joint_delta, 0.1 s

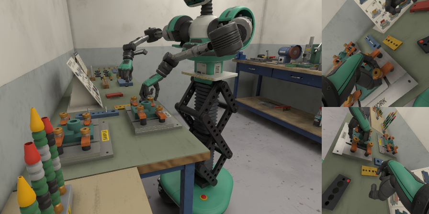R joints 64 88 -78 126 89 -41 -15, 380 -240 130, 0 1 -100, 64 76 1, 19, tips 16 23 107, 17 71 108, 6 44 74, -10 40 66, -22 39 59. L joints 85 34 -109 125 34 -66 83, 366 -12 83, 0 0 -100, -91 42 0, 33, tips 15 -22 125, 24 -71 125, 7 -71 125, -10 -41 66, -21 -39 60. Torso joints 348. Base. Camera 846 840 381, -51 -79 -33, -84 54 -1

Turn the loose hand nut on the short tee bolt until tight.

R501501501501500500500501t500499500i500500500m500500500r500500499l500499500 L448415544470498277716500t499500500r500500500l500500500 B500500500
